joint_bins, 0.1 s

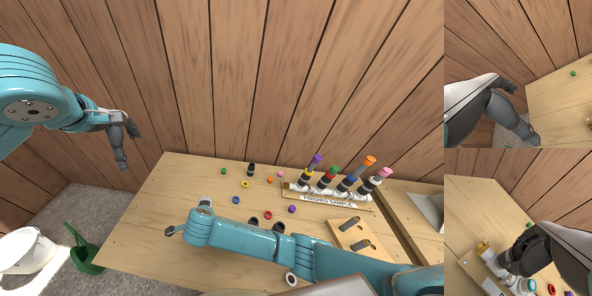R joints 26 5 -66 104 -14 -101 76, 369 9 125, 0 1 -100, 97 -23 0, 32, tips 16 22 124, 21 70 125, 4 70 125. L joints 79 41 -52 127 59 -110 67, 441 173 439, 0 0 -100, -100 0 0, 96, tips 15 12 123, 21 -106 124, 4 -106 125. Torso joints 399. Base. Camera 122 -14 701, 72 -13 -68, -17 -98 0

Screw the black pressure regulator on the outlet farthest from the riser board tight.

128 127 129 127 127 126 130 45 128 128 128 128 128 128 128 128 128 128 128 128 128 128 128 128 255 128 128 128 128 128 128 128 128 128 128 128 128 128
